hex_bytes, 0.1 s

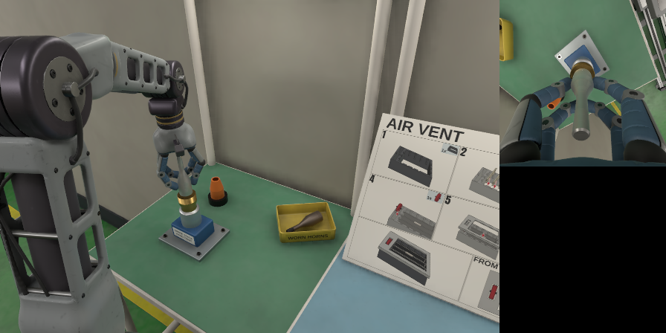R -195 503 719, 0 100 0, -93 0 -36, 26, tips 18 -21 146, 18 21 146, -18 5 140, -18 -6 140. Camera 684, -3 55 83, 100 6 0

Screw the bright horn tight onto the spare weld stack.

8057CB8027FE801AD3E87800800800800800800800800800800800800
